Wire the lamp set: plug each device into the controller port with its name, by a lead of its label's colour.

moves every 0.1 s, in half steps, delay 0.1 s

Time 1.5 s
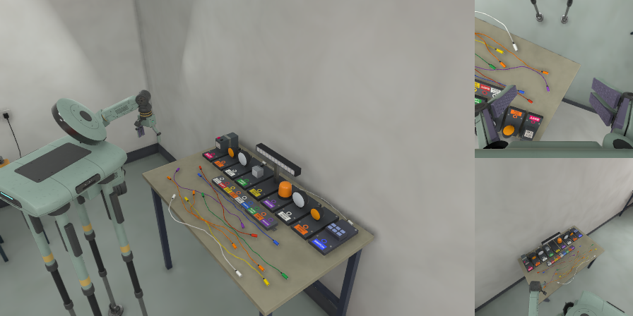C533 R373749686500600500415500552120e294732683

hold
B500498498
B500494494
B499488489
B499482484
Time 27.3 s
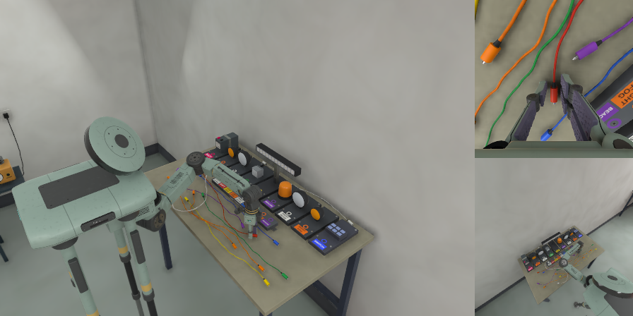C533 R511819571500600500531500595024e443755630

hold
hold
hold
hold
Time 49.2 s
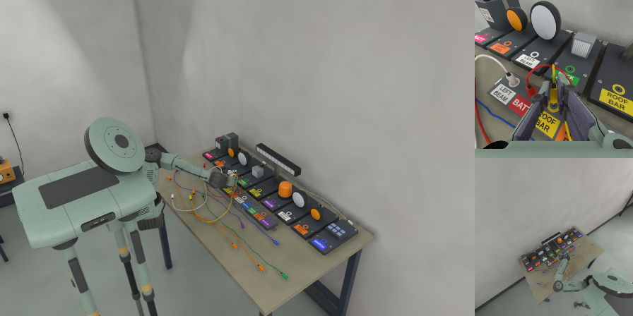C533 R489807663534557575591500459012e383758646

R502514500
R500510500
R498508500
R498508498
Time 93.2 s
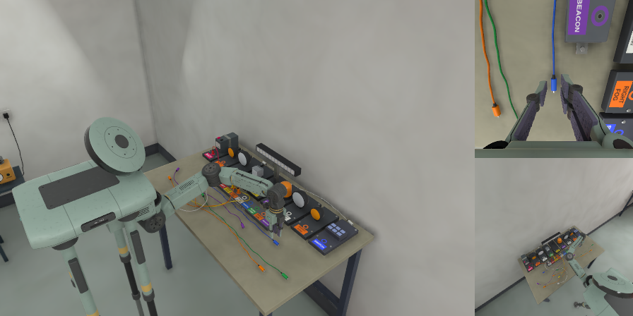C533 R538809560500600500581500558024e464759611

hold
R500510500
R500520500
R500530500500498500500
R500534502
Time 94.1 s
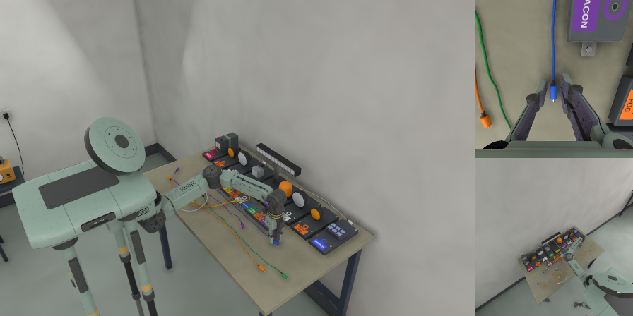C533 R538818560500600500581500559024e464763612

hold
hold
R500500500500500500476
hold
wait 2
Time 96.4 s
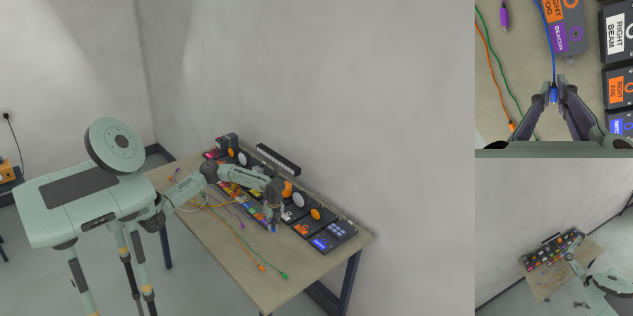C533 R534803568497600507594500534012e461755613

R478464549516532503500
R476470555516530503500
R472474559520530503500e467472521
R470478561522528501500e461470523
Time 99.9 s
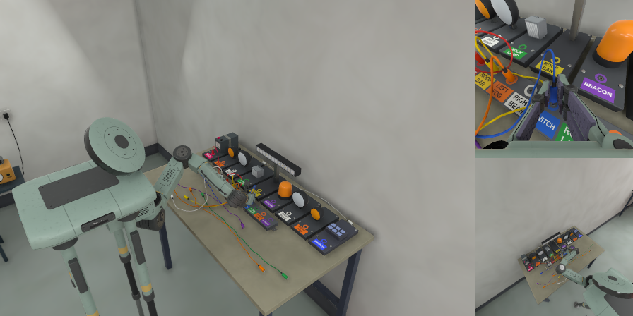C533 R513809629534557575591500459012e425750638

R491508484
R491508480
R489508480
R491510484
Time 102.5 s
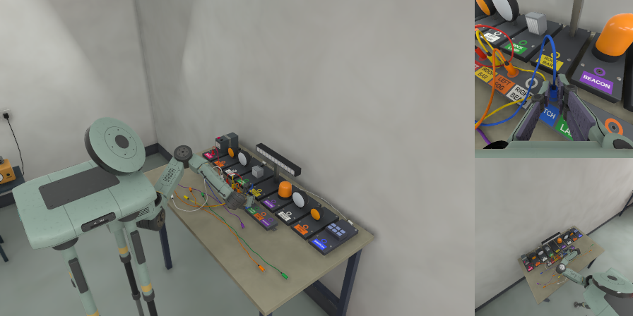C533 R511810625534558574591500458012e426749638

hold
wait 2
R500500500500500500512
hold
hold
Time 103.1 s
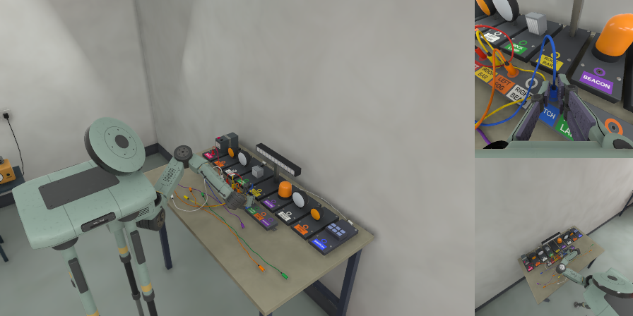C533 R511810625534558574591500458016e426749638

hold
hold
hold
R494488486
R487474474
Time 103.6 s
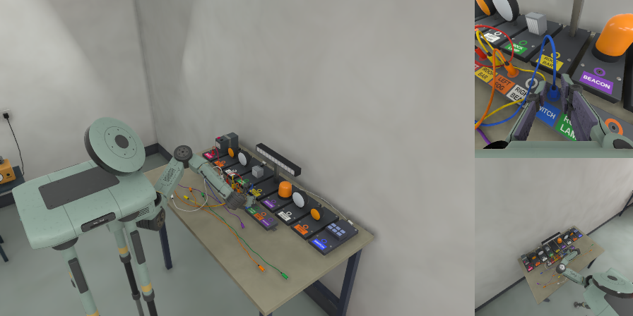C533 R511810625534558574591500458024e426749638

R483456465498498500500
R483444461492496502500
R486436456482494509500
R490434454474490513500
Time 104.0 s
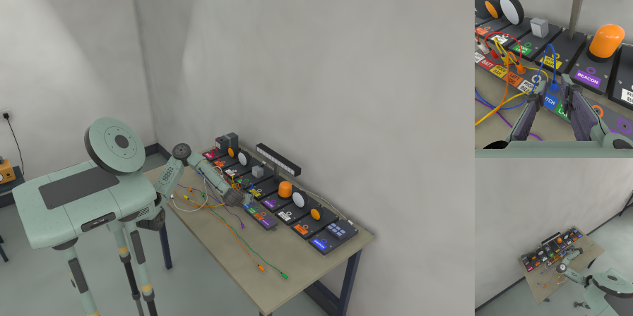C533 R508800617532561572592500460024e426745636

R502444442470486513500e527484479
R516458427468486511500e549490470
R525474417468484511500e565500466
R531484411470482509500e573506459
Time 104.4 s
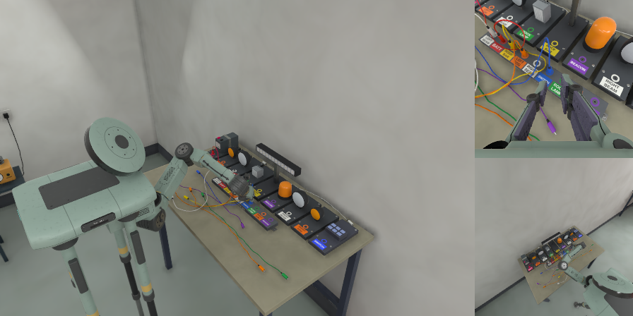C533 R508789605521577561595500467024e431742632

R535492407472482507500e574508453
R537496405472480505500e572512451
R537500407474478505500e570514448
R537502405476476503500e566514444
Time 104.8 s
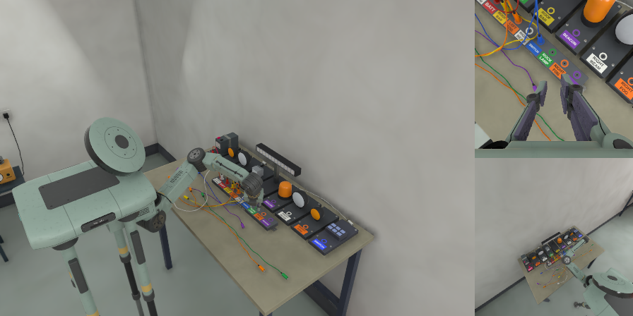C533 R516787582507590542599500484024e447744622

R537502403478476501500e560512442
R539500401478474501500e554512440
R537502405480474499500e550512440
R535502405482474497500e546512438
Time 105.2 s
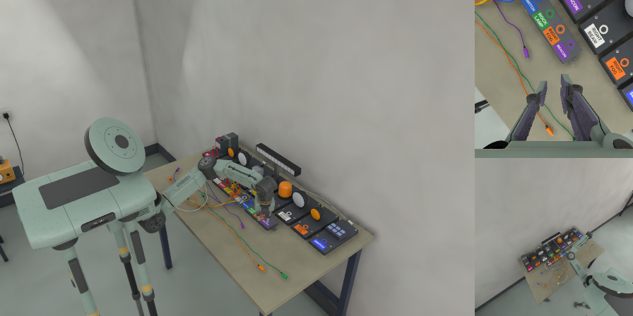C533 R524787561498596527600501503024e461746608

R537502401482472497500e542510435
R537504403484470497500e538510433
R535512405486468494500e536516435
R535520405488468494500e530516435
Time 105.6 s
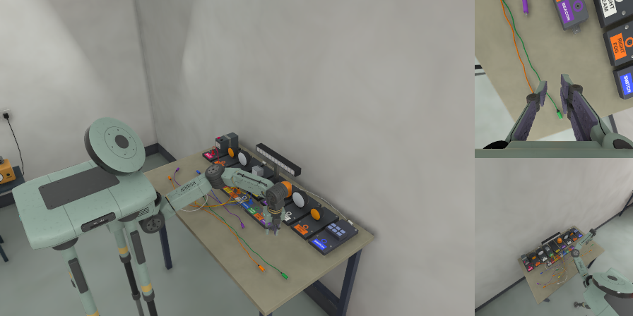C533 R531787542496599515598501522024e471749593

R533532411488468494500e526516441
R529542417488468494500
R526552427490468492500
R520558443492472492500
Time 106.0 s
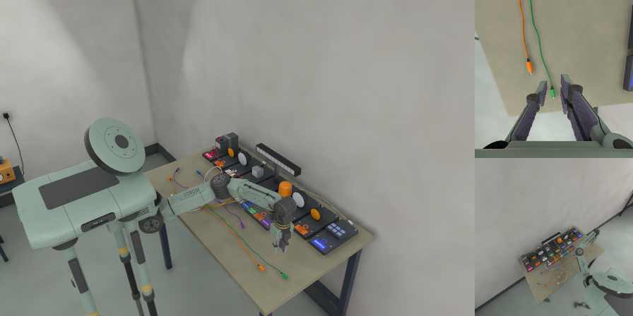C533 R538794522496600505589501545024e477753580

R515556457494478494500
R511548472496486496500
R507534482498494498500
R504522490
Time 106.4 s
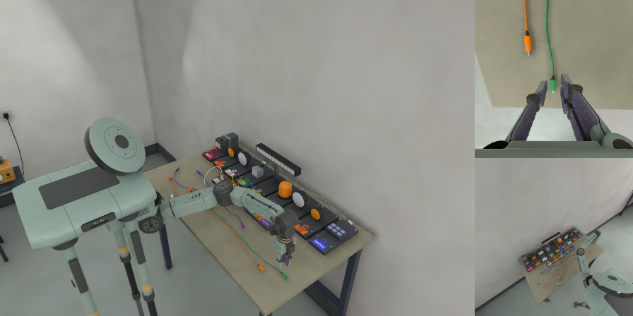C533 R542806512499600501580500560024e480760575

R502510496
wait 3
R500500500
hold
hold
R500510500e498500504
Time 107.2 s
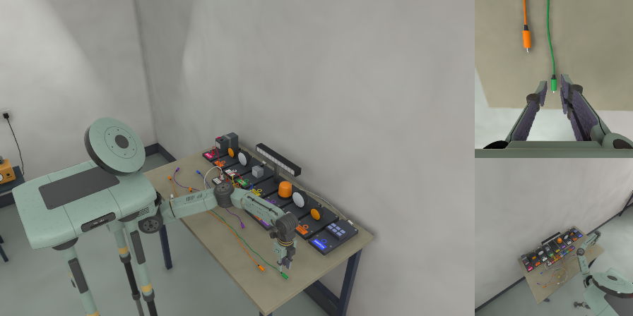C533 R542808511499600500580500560024e480762574

R500520500e500504504
R500530500e500510506
R500538500
R500534500
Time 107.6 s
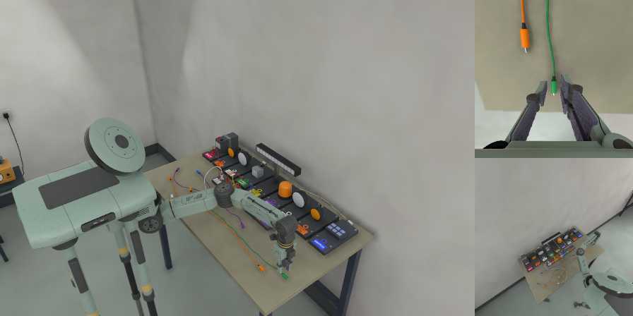C533 R542812511500600500580500560024e481763575

R500528500
R500520500
R500510500
R500506500
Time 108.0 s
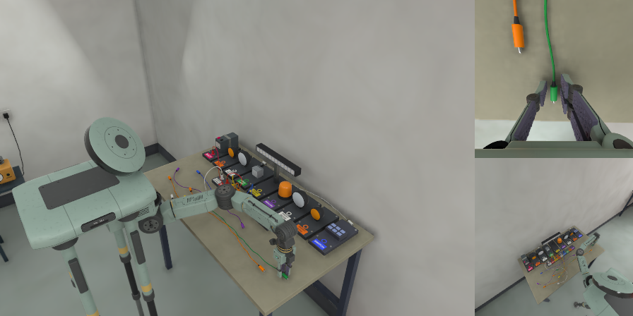C533 R542819511499600500580500560024e481766576

R500502500
R500500500500502500476
hold
hold
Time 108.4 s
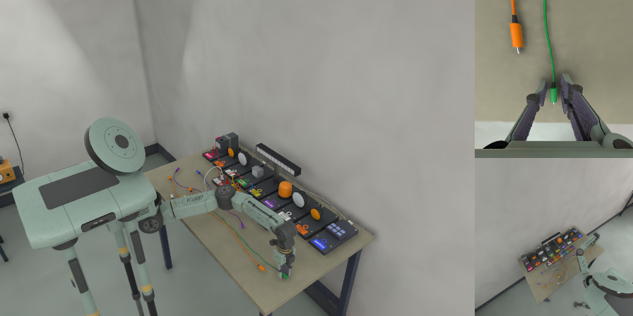C533 R542819511500600500580500560024e481766576

hold
hold
hold
hold
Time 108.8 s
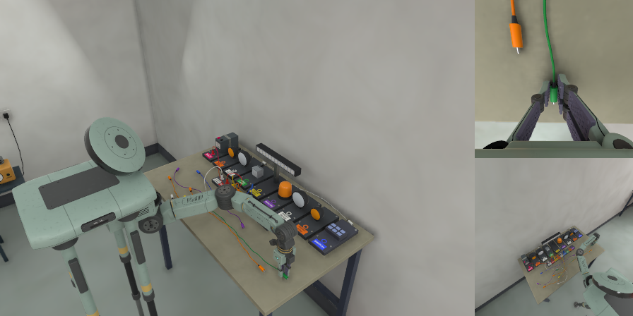C533 R542819511500600500580500560013e481766576

hold
hold
hold
R496484510
R495468520500502500500
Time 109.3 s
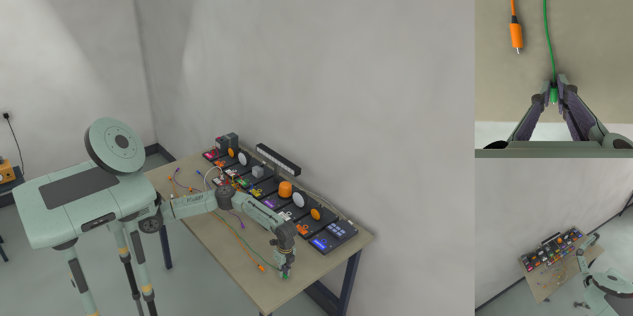C533 R542819511500600500580500560012e481766576

R493458526500512500500
R493452532504522502500e490470514
R493448538506530504500e490466510
R491450542508534506500
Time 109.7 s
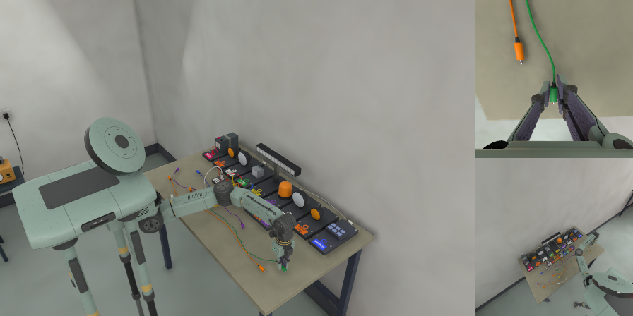C533 R541811516499600501585500552012e479762580

R490454548510536506500
R488456552510534504500
R484460561512534504500
R482464567514534504500e481474533
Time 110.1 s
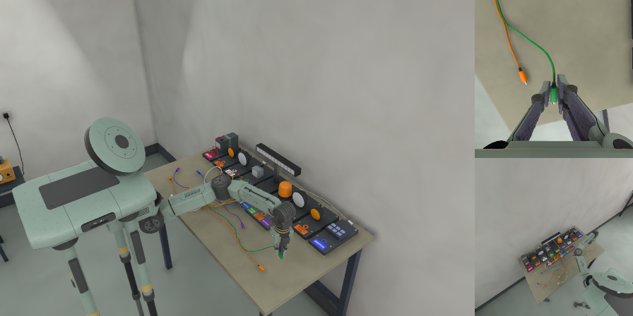C533 R539802525497600507595500532012e477756584

R482470571514534504500e475470539
R481476577516534501500
R479482583518532501500
R477488587520530499500
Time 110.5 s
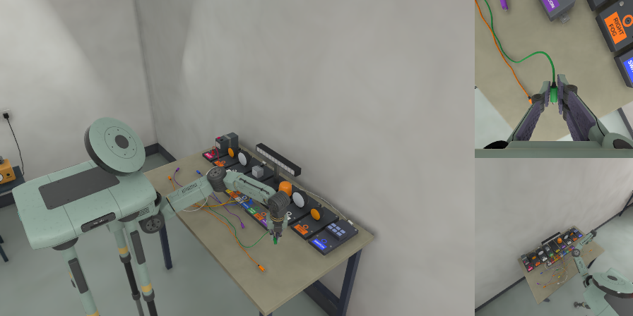C533 R535794542500598519600500503012e472751592

R475490587520530499500e460480557
R473492593522530497500e454476560
R471494597524526495500e448478562
R471494597526524495500e444480560
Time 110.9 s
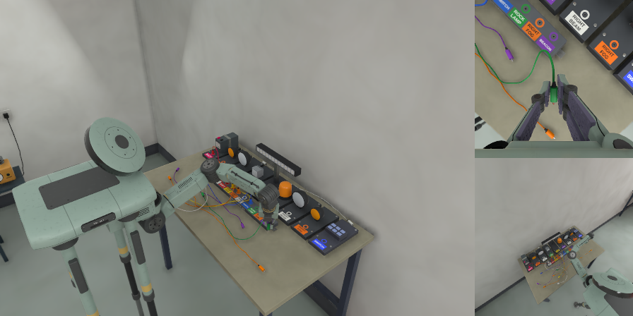C533 R529791561508594534598499480012e463747606

R471494597528524493500e438480558
R471494599528522491500e430480558
R471498599528520489500e426482557
R473502597528518489500e426486553
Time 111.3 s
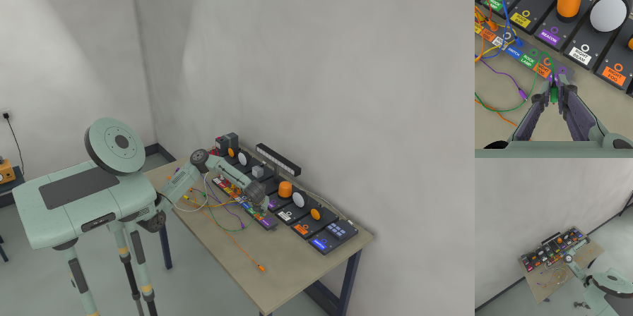C533 R523790583521585549592500462012e449742619

R479512597530518487500e428498551
R485524595528516485500e438530554
R495538582526514485500e452542548
R504546568524512485500
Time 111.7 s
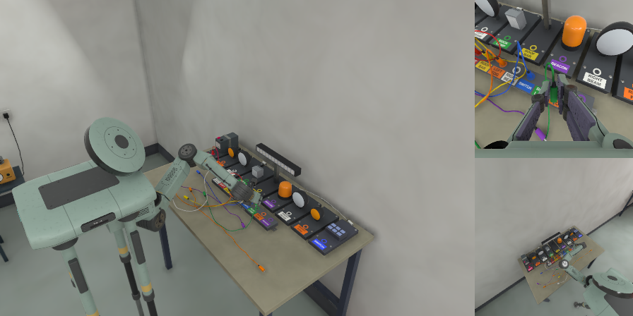C533 R519792602534572561587500451012e434743631

R510548548518508489500
R511544532510506494500
R511534518
R508520512
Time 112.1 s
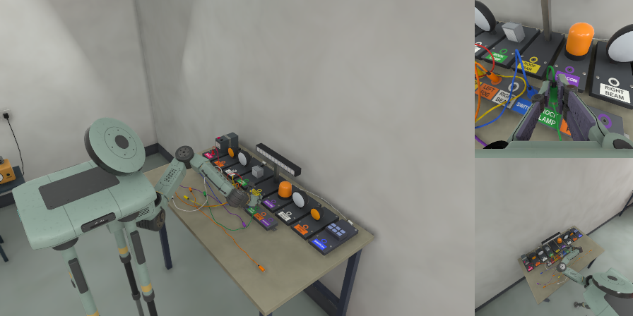C533 R520803616546558567583500444012e429750636

R504508506
hold
hold
hold
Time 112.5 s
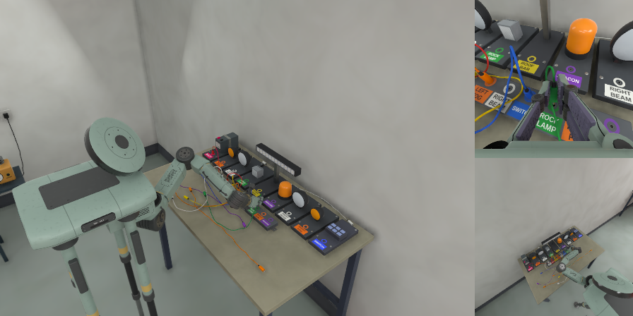C533 R521806617546558567582500443012e429751637

hold
R500494500500494500500
R500486500500486500500
R500480498502478500500
R500478498502474500500
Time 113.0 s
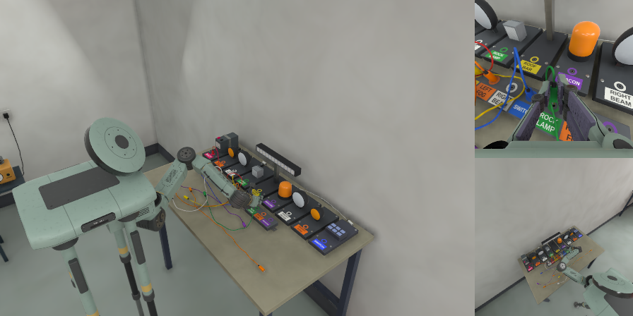C533 R521804617541558570586500449012e431751636

R498480500500468500500
R496486502500464500500
R496502500502466500500
R498520500502468500500e545508472
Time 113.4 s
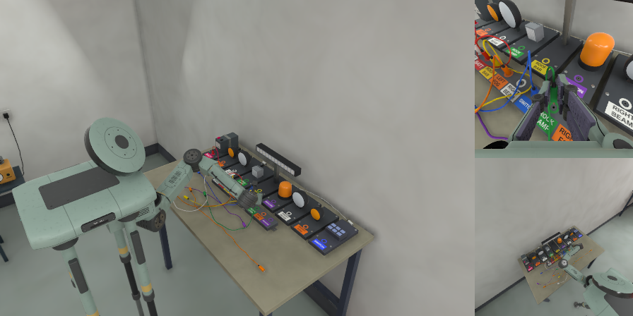C533 R521800617523558578596500472012e440750631

R498526500502474500500e537498473
R500518500500480500500e527490475
R500512498500486500500e517494483
R500510500500490500500e512500490
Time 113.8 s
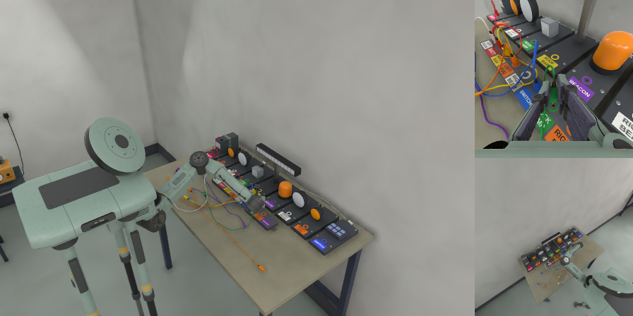C533 R520805617508557582599500490012e448751625

Re504504498
hold
hold
hold
hold
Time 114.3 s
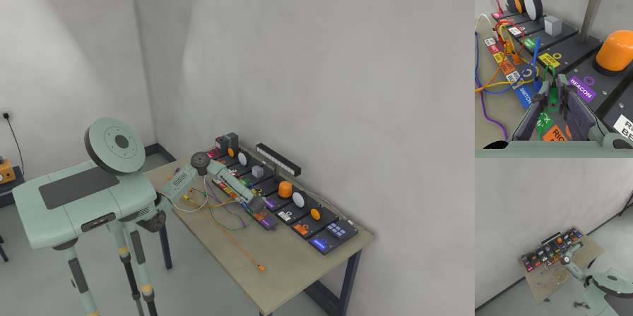C533 R520806618506557582600500493012e449751624

R500508500
R498514502
R498516502
R500514502
R500510500
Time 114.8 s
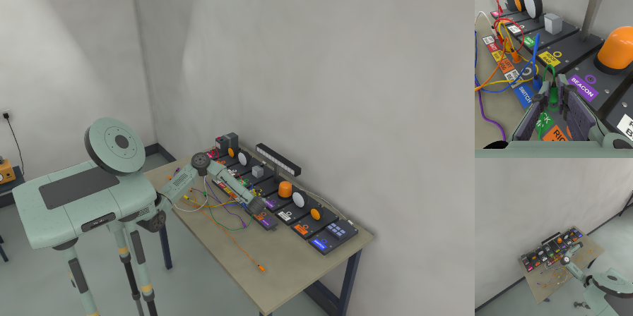C533 R520808618506557582600500493012e449752624

R500508498
R500508496e502494496
R500508494e502486492
R500508490e504484490
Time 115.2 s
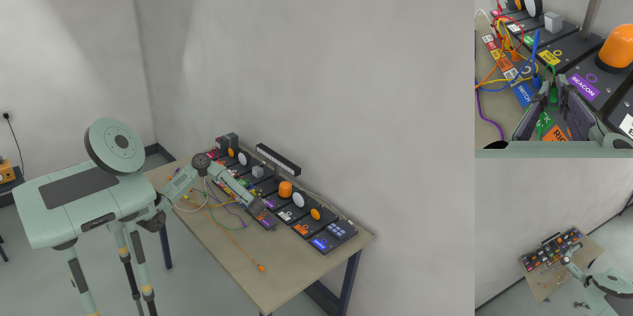C533 R520809618506556583600500493012e450752624

R500508486e504486490
R499508482e504492492
R497508478
R497508478
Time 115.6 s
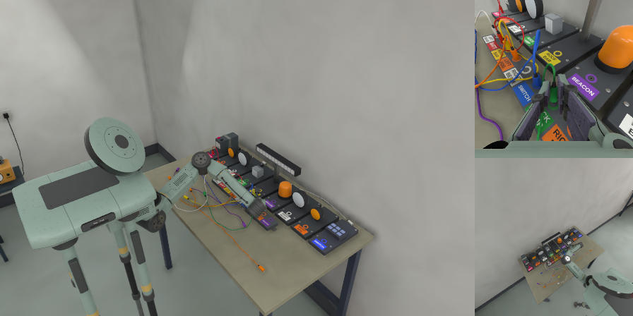C533 R520809617506555583600499493012e451749622

R497510480
R498510486
R498508490
hold
